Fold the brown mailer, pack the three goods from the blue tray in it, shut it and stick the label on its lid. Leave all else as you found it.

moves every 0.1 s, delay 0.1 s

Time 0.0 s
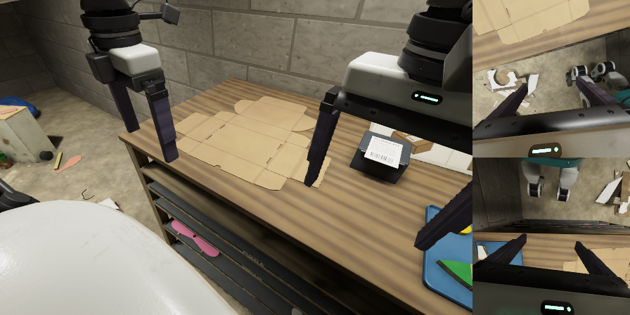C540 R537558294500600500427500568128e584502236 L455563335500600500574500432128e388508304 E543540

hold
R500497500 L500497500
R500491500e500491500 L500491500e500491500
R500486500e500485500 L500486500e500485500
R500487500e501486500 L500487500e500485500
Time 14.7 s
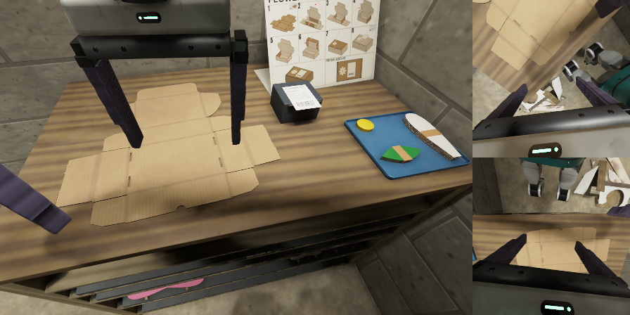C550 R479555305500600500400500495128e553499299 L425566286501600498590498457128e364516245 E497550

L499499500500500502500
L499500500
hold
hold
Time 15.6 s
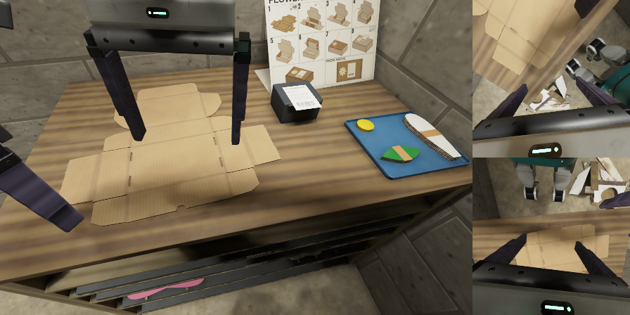C550 R479556307497600496400497502128e555501300 L430565288498600499586501449128e370509252 E497550

R497505516492515506460 L538507512500517499460e527487533
R497506517492515506460 L538510512500517500460e529490533
R498507518492515507460 L540513513500518500460e531494533
R498507517491515507460 L540515512499518499460e532498532
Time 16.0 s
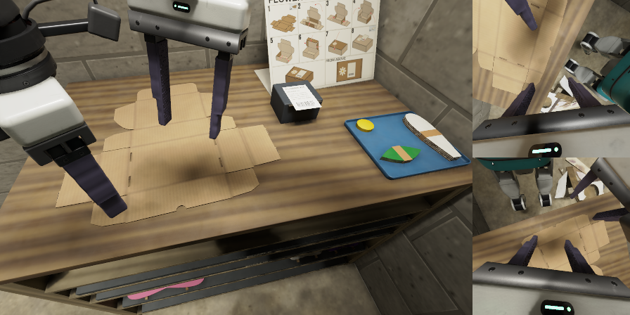C550 R477558316484597483405489529061e558507303 L449569294496600498567502426088e382502268 E497550

R498507518491516507460 L539517512500517499460
R497508518492515506479 L537521512500516500460
R497509518492515506500 L533526511500515500460
R497509518492515506500 L526531509500512499460
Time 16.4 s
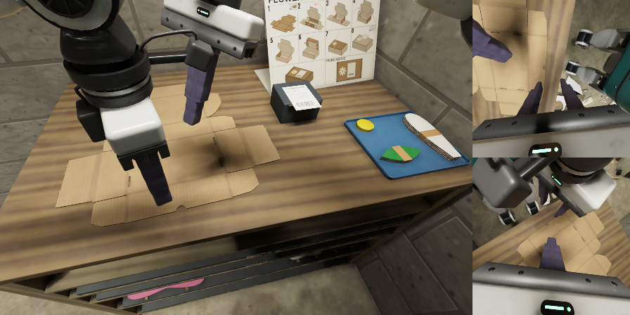C550 R476562324469592476416485552000e562514305 L466577299494600498545501411048e398502282 E497550

R498510518492515507500 L514538505500506499460e514515514
R497511518492515507500 L505540502501502499473
R497511519491515506500 L501525500
R497512519491515506500
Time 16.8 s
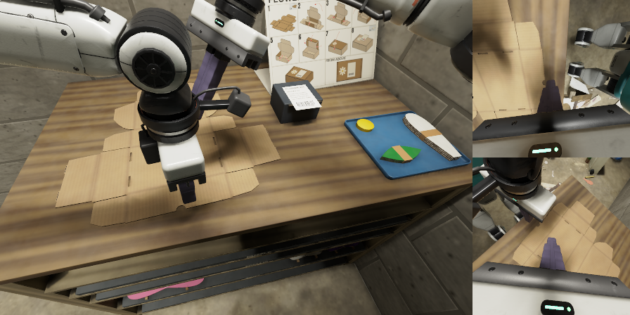C550 R475566332454585473432486572000e566521306 L474592302494600498535500406000e405509290 E497550

R498513519492515506500 L500500500
R499514519492516506500 L500500500500500500500
R498514519492516507500
R498515520492515507500
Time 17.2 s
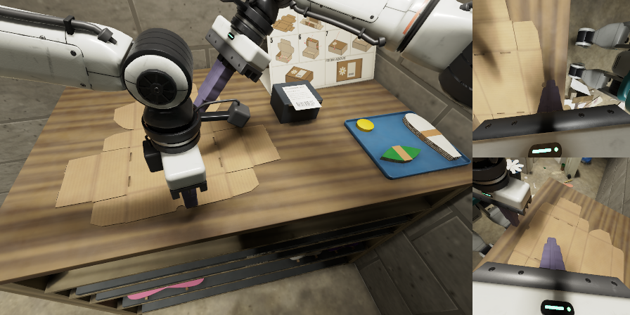C550 R474571340442577474449491586000e569529306 L474594302495600499535501406000e405510290 E497550

R498519518493513506500
R498525514494511504500
R499535509496507503500
R500541504
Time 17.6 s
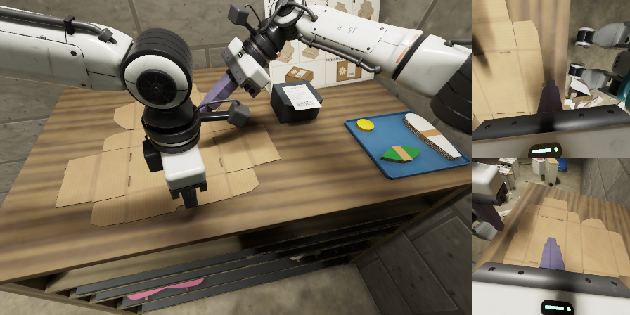C550 R473581348430568479471499596000e571537306 L474594302495600499534500406000e405510290 E497550

R500527501
hold
R500500500
hold
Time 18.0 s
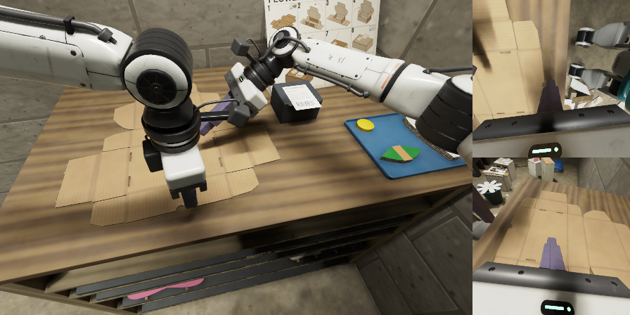C550 R473592349428567480473500596000e571544306 L474594302495600499535500406000e405510290 E497550

R500503500
R500515500e500503499
R500528501
R500530501
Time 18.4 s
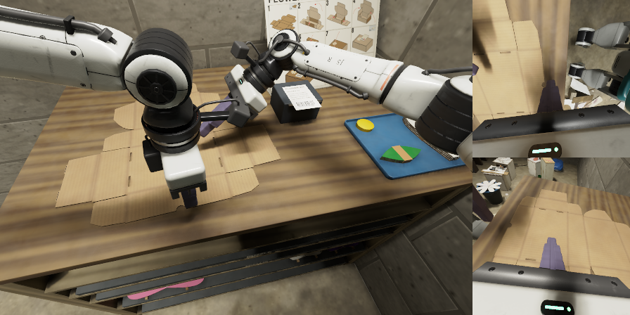C550 R473595349428567480473500596000e571544306 L474594302495600499535500406000e405510290 E497550

R500527501
R500521500
R500517500
R500516500
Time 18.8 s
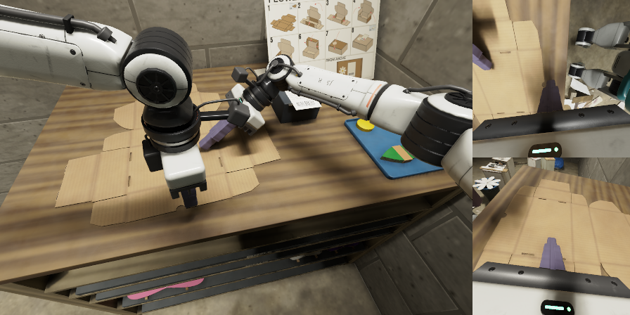C550 R473607349428567480473500596000e568550305 L474594302495600499535500406000e405510290 E497550

R501520499
R503521499
R504521499
hold
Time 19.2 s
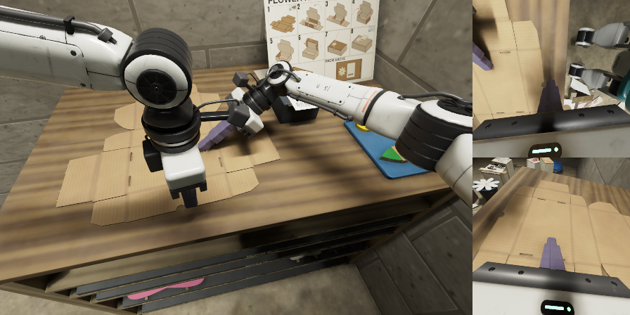C550 R472608351426564481473498596000e568552306 L474594302495600499535501406000e405510291 E497550

hold
R503523498 L500514502
R503524498 L499527503
R503525498 L499531503
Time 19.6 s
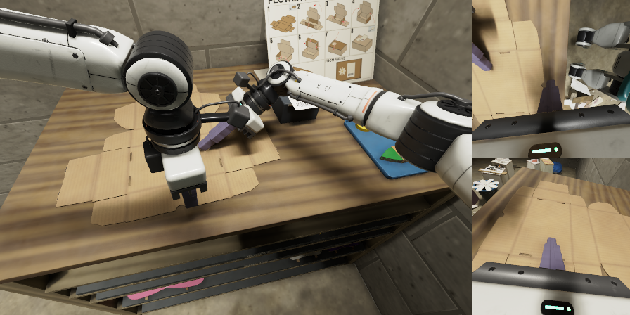C550 R472608351425564481474498596000e567553306 L474597302495600499535501406000e405511291 E497550

L500529503
L499522503e504509504
L499514503e502504502
L499507506e499501500
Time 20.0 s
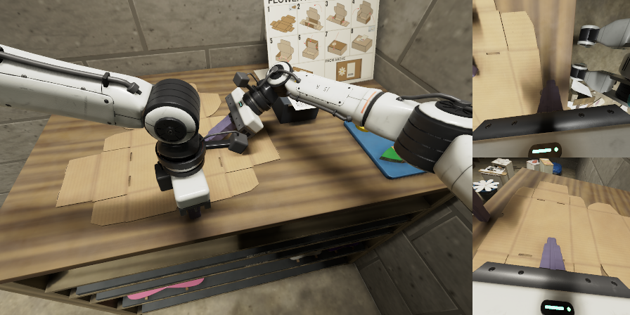C550 R472608351425563481474498596000e567553305 L473609303494600499534501406000e407518294 E497550

L498503509
L497501510
L497500510500500499500
L498496507501500493500
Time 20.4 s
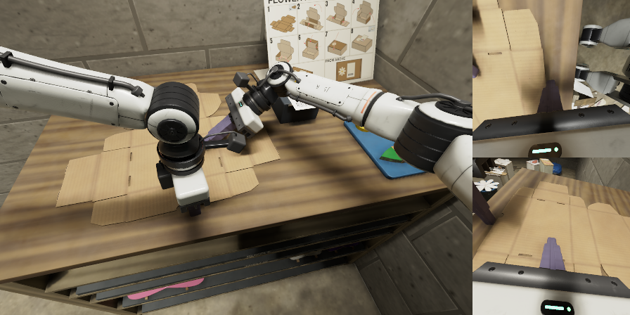C550 R472608351425563481474498596000e567553306 L473610305495600499534501406000e407518294 E497550

L498491507504500487500
L498489508505500484500
L498489509505500485500
L498489511506501485500
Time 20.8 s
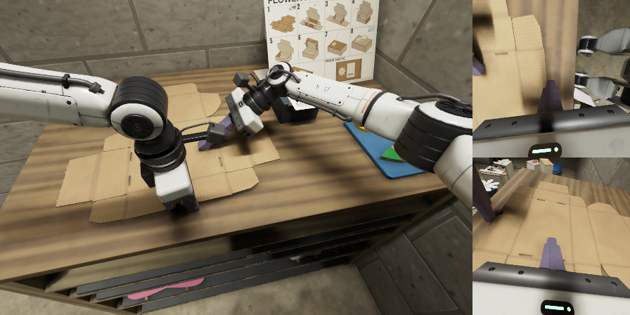C550 R472608351425563481474498596000e567553306 L473607306512599502534498406000e394520288 E497550

L497489512506501485500
L497490514507501485500
L497492515507503486500
L496492516507506491500
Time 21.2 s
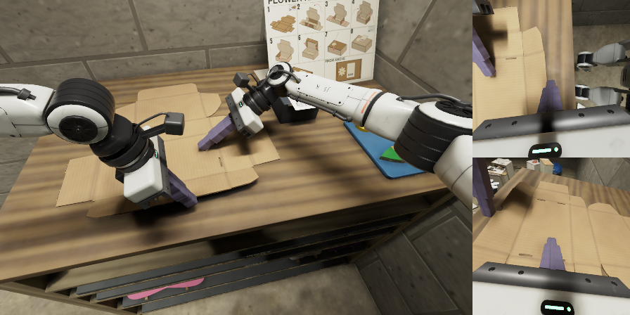C550 R472608351425563481474498596000e567553306 L472604307532595507531497405000e380525277 E497550

L496491519507508497500
L494489526504506504500e508489507
L493486534501502509500
L492490540500500513500
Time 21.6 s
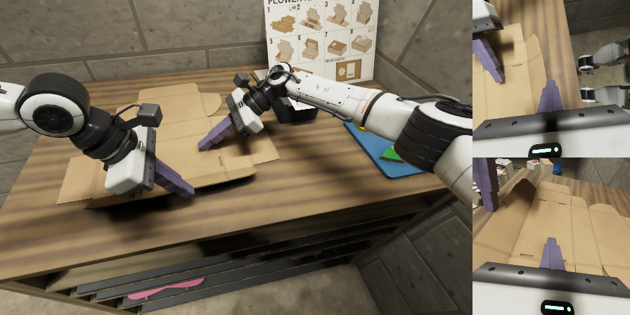C550 R472608351425563481474498596000e567553306 L471599312541591508520500402000e377526274 E497550

L491498542499499514500
L492508539498500514500
L492513535497500513500
L493520529498500511500e529499520
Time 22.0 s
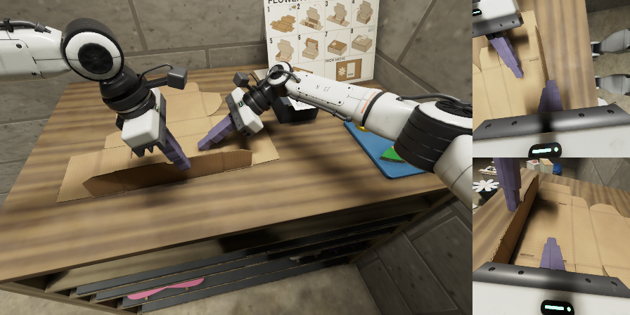C550 R472608351425563481474498596000e567553306 L467596327522597505519501402000e389520284 E497550

L494526523499500509500
L495528516499500506500
L497529511499500504500
L497526509
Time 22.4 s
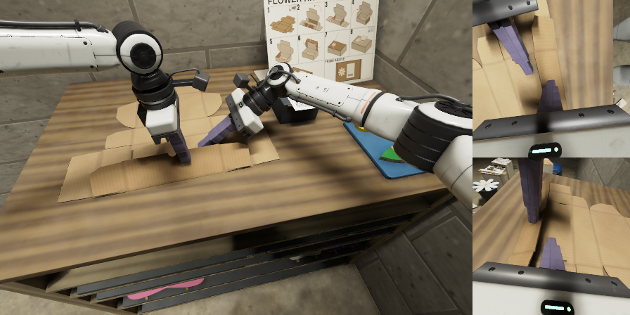C550 R472608351425564481474498596000e567553306 L465602336508600502519501402000e400521292 E497550

L498523506
hold
hold
hold
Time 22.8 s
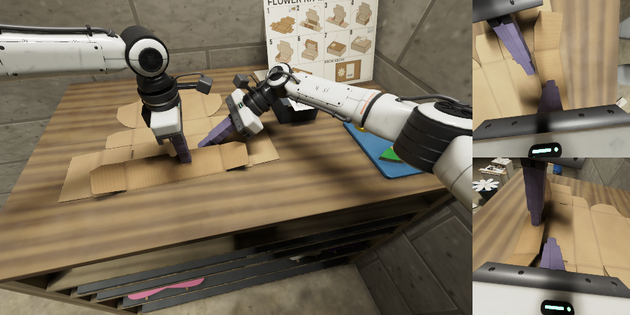C550 R472608351425564481474498596000e567553306 L465604338506600502520501402000e401522293 E497550

hold
hold
hold
hold
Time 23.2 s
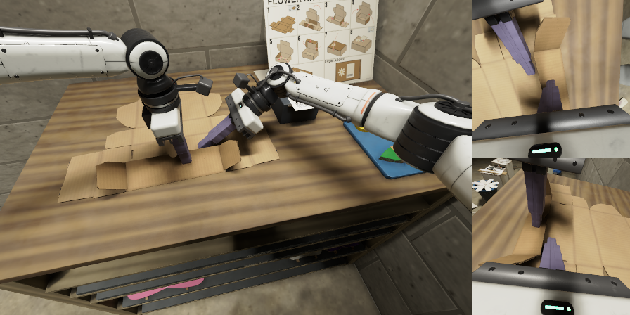C550 R472608351425563481474498596000e567553306 L464605338506600503520501402000e402522293 E497550

L499512501
hold
hold
hold
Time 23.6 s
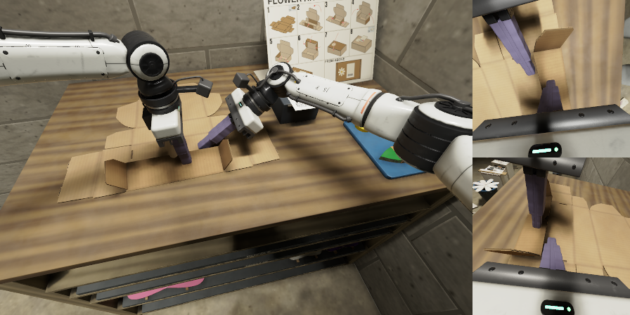C550 R472608351425563481474498596000e567553306 L464606338506600503520502402000e401522293 E497550

R503525500499500494500 L500496496499501497500
R503524502499501494500 L501480492500502495500
R503518502 L501469493500501495500e487485489
R504510500500501495500 L499463498500500497510
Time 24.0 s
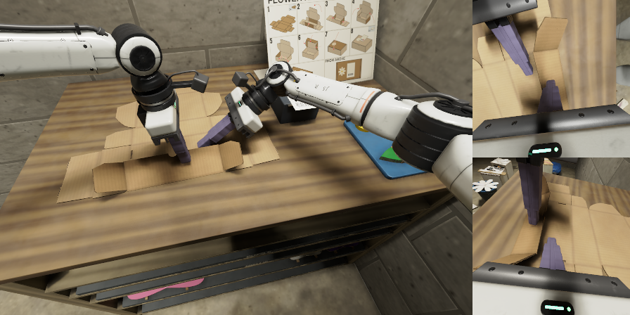C550 R472608352425564481474499597000e567553306 L465601335510599503518501402000e398521290 E497550

R505500496499501498500 L494466498499500500500
R506492492498500502500 L489473493499499503535
R507490486498500507500 L481485482498497506500
R509494481498500510500 L476497473497496509538
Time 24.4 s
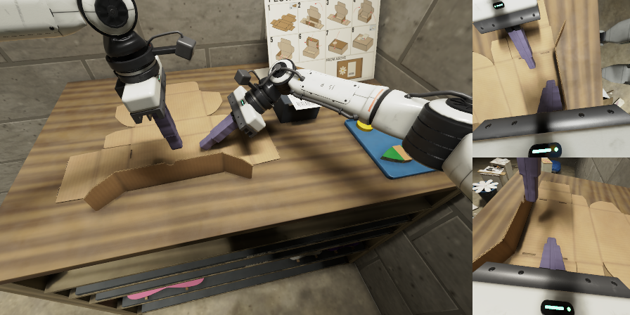C550 R474606349425564481475500597000e571552304 L462586333511599503519501402006e395514285 E497550

R508499483498500508500 L480509477498497507500e492494492
R506499487498500505500 L487519486498498505500
R503500491499500503500 L493527493
R502501494 L499530497
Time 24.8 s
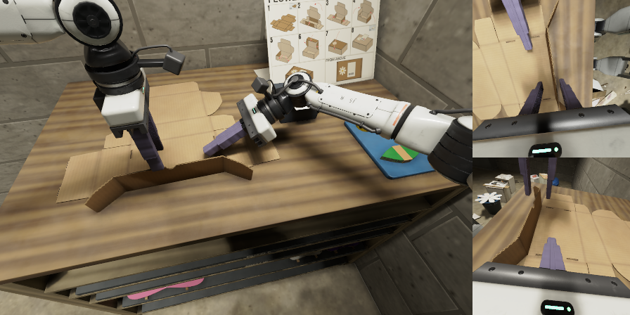C550 R477604342418554480476500597000e581556301 L454589324501600500524500403044e391512282 E497550

R501501496 L500519500
hold
L500501500
L500501500500500500460
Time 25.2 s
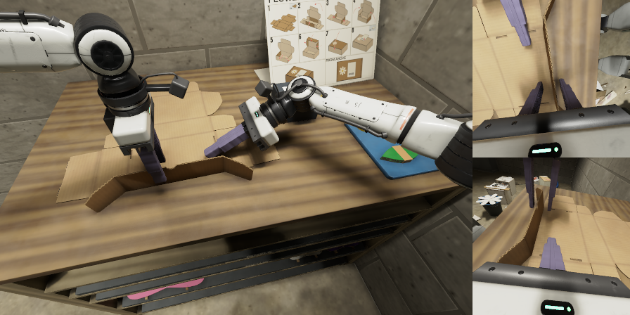C550 R477604340418553480476500597000e583557300 L453597323500600500524500403044e391515283 E497550

R500501500 L500501500500500500460
L500501500500500500460
L500500500500500500460
L500500500500500500479
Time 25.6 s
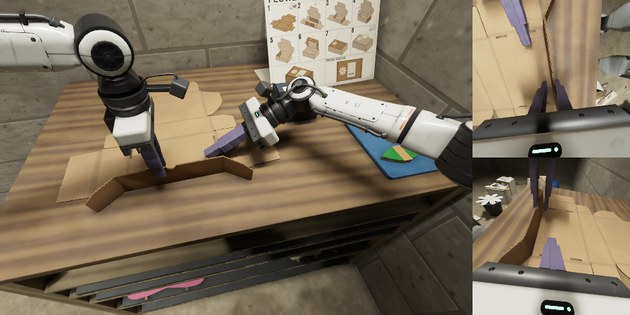C550 R477604340418553479476500597000e583557300 L453597323500600500524500403010e391516283 E497550

hold
R500501499 L501501498
R502500491 L502501491
R504500483 L503500483
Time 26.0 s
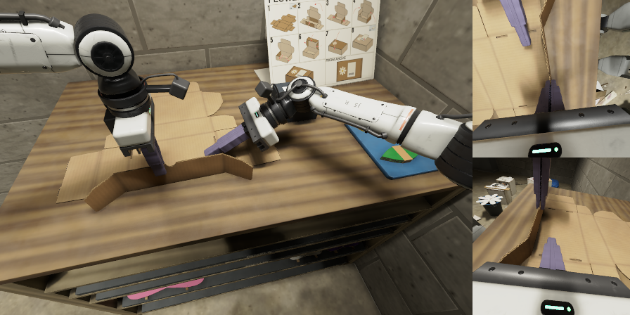C550 R478604340418553479476500597000e583557299 L454597322500600500524500403002e391516283 E497550

R504500480 L504500479
R504502481 L504500481500500500515e497495496
R503510488 L503500489
R501518496 L501500496499500500532
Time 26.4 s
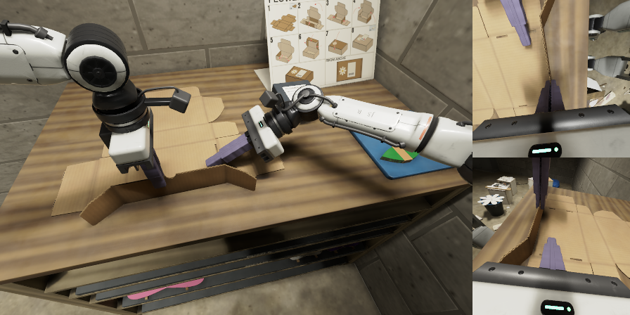C550 R479605332418553480476500597000e590557297 L455597314500600501524501403002e390514282 E497550

R500522500 L500501500
R501525500 L500498501
R503527498 L499481502
L497466505500498499497
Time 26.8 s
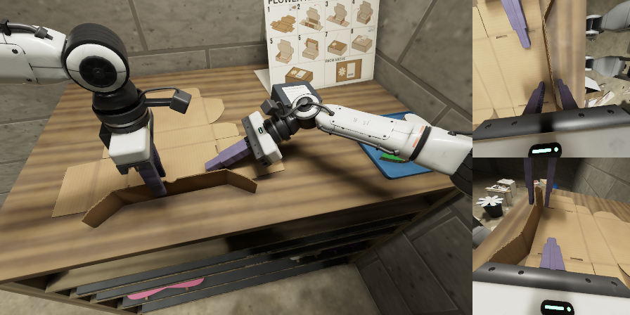C550 R478607333415549480476498597000e589561296 L455596314499600500524500403034e390514282 E497550

L492473511502493498500
L486488518503489498494
L481498523504486497500
L479504526506483496500e486502487
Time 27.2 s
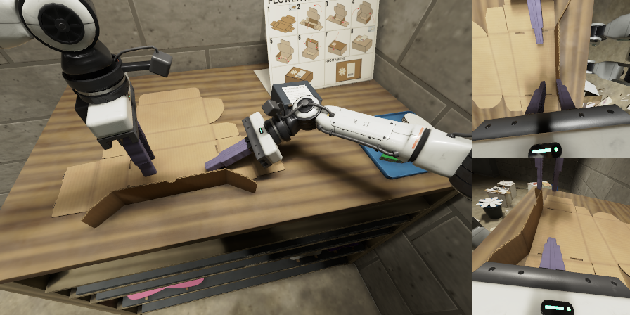C550 R478607333415548480476498597000e589561296 L451586319502600504536503407028e386511278 E497550

L478507527506483496500
L478506528506483496494
L477506527506483496500
L477506526506483497500
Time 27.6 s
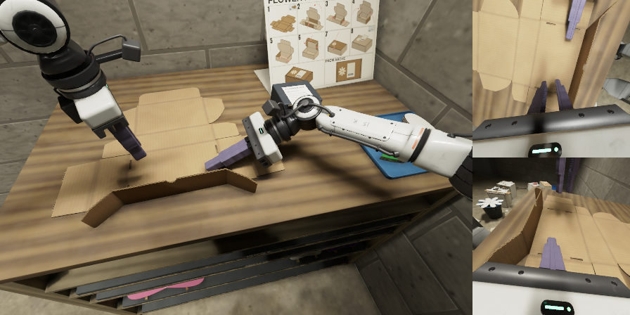C550 R478607333415548480476498597000e589562296 L441588330506599515560508420022e380513273 E497550

L478507527506483497500
L478507527506483496495
L477506527506483496500
L477506526506483496497e495504495
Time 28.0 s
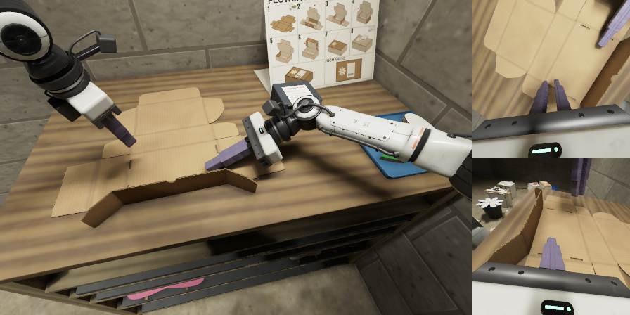C550 R478607333415548480476498597000e589562296 L431590342506596526579511440017e377517270 E497550

L477506527506483496500e496503496
L477505527506483497497e497503497
L477506526506483497500
L477507527506483496500
